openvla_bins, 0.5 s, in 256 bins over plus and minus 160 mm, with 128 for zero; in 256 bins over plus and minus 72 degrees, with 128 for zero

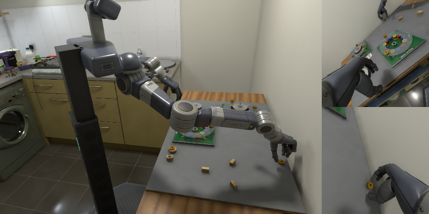R 510 210 959, 20 93 31, 86 -32 41, 42, tips 15 18 124, 24 75 125, 6 75 126, -10 41 66, -21 39 59. L 67 -46 1337, 6 89 45, -94 -10 33, 44, tips 15 -17 124, 24 -76 125, 7 -77 125, -10 -40 66, -22 -39 59. Base. Camera 707, -6 -89 -45

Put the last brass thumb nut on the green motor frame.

132 145 136 128 128 129 14 128 137 127 127 121 127 128 121 127 128 128 126 128 128 127 128 128 128 128 128 128 116 128 128 128 128 128 128 128 128 128 128 128 128 128 128 128 128 128 128
